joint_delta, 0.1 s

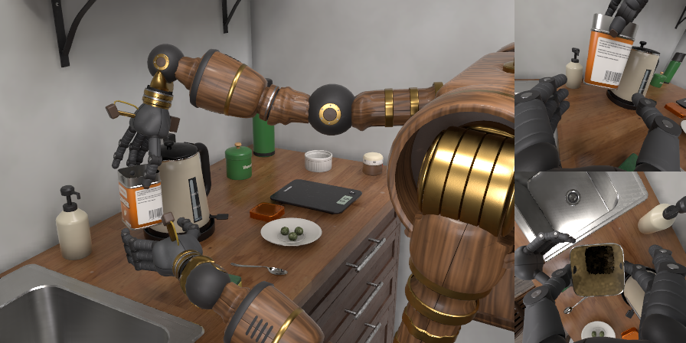R joints 79 -21 30 11 -95 49, 755 75 235, 15 32 -94, 89 -45 -1, 67, tips 0 -47 145, 23 77 145, 0 38 147, -23 78 145. L joints 6 -2 104 -125 34 -135, 678 120 136, 89 -46 0, -46 -88 12, 97, tips 0 59 145, 23 -57 147, 0 -57 147, -23 -57 147. Torso joints 798. Camera -40 875 644, 50 -79 -35, -85 -52 -3

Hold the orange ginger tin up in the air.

R512498473498509504485t500527495i500500500m500461487r500500500 L500500500500500500501t500500500i500500500m500500500r500500500
